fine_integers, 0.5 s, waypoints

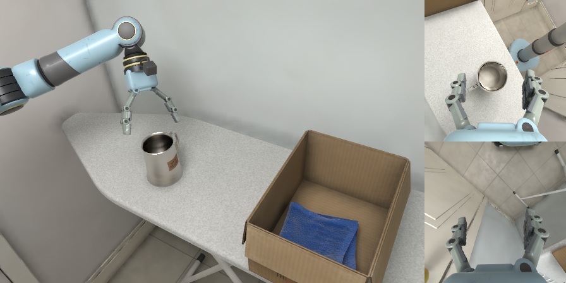R 516 -241 925, 0 0 -100, 0 100 0, 104. L 424 447 1033, 3 -57 -82, -96 -24 13, 104. Camera 463 -265 1568, 11 75 -65, 97 -21 -9
51570,-24086,92538,0,31416,-10,10400,42400,44681,103320,21055,-15740,5276,10362

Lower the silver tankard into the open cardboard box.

51584,-24095,92526,1,31417,-2,10400,42731,43607,102247,18235,-19692,5304,10400
